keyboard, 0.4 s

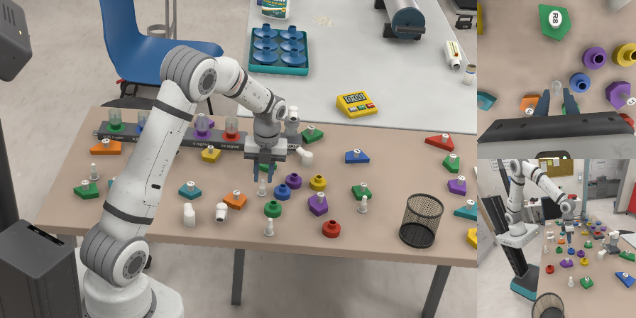R 124 1049 1391, 1 100 0, 100 -1 -7, 26. Base. Camera 1109, 3 58 81, 100 -5 0

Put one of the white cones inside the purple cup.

> f7 w1 x26
